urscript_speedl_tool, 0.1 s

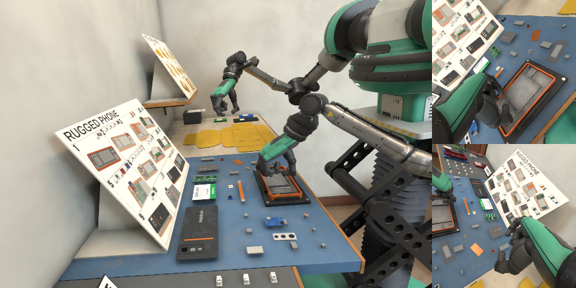R 31 181 830, 11 99 -11, -74 1 -67, 22, tips 16 21 106, 17 73 107, 6 44 75, -10 40 66, -21 39 59. L 145 308 574, 12 99 -1, 95 -11 -31, 12, tips 17 -28 107, 17 -65 108, 7 -43 74, -10 -40 66, -22 -39 59. Base. Camera 349, -3 32 95, 100 8 0

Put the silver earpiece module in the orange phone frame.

speedl(in_tool([0.000, 0.000, 0.000, 0.00, 0.00, 0.00]), a=5) # right
rq_move(197) # right
set_thumb([0.000, 0.000, 0.000]) # right
set_index([0.000, 0.000, 0.000]) # right
set_middle([0.000, 0.000, 0.000]) # right
set_ring([0.000, 0.000, 0.000]) # right
set_little([0.000, 0.000, 0.000]) # right
speedl(in_tool([0.070, -0.074, 0.000, 0.02, 0.01, 0.68]), a=5) # left
rq_move(222) # left
set_thumb([0.006, -0.044, 0.001]) # left
set_index([0.000, 0.000, 0.000]) # left
set_middle([0.000, 0.000, 0.000]) # left
set_ring([0.000, 0.000, 0.000]) # left
set_little([0.000, 0.000, 0.000]) # left
set_base([0.000, 0.000, 0.00])
